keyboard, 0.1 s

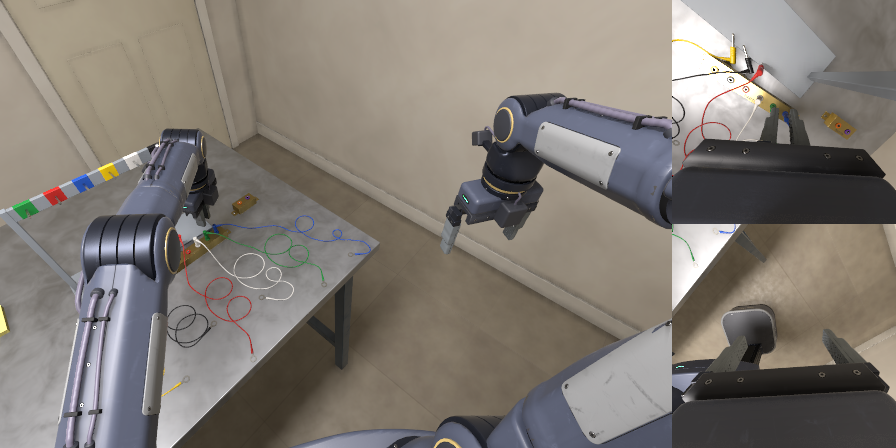R 243 472 393, 0 100 0, 97 0 26, 110. L -321 637 596, -12 99 9, 19 -6 98, 15. Camera 1540, 0 74 67, 100 0 0

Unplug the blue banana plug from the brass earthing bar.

L> d2 f6 w1 l1
